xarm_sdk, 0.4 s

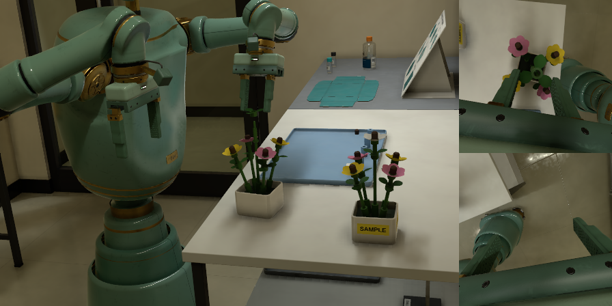R 361 -441 1083, 0 0 -100, 0 -100 0, 110. L 453 -88 1058, 0 -35 -94, -100 2 -1, 48. Base. Camera 1047 -1427 1457, -42 84 -33, 90 42 -8
right.set_servo_cartesian([361.4, -440.8, 1083.2, 179.9, 0.0, 0.1])
right.set_gripper_position(850)
left.set_servo_cartesian([452.5, -88.2, 1057.9, -179.6, -20.4, -91.3])
left.set_gripper_position(368)
base.move(0.0, 0.0, 0.0)

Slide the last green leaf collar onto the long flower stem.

right.set_servo_cartesian([361.3, -440.7, 1083.2, 179.9, 0.0, 0.1])
left.set_servo_cartesian([453.8, -89.4, 1040.4, -180.3, -20.1, -91.0])
left.set_gripper_position(291)
base.move(0.0, -0.1, 0.0)
